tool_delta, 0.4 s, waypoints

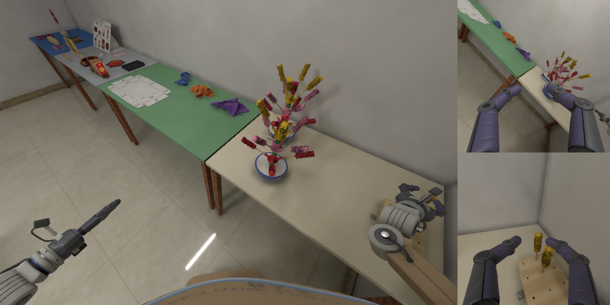R 655 530 275, 86 25 45, 47 -4 -88, 41, tips 0 -29 146, 0 28 147. L -345 491 224, 44 16 88, 68 -70 -21, 41, tips 0 29 146, 0 -29 147. Base. Head -6 49. Camera 764, 0 75 66, 100 0 0

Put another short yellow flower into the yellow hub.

R467539526487501508499t500501500i500499500 L500500500500500500499i500500500 B500500500 E500500
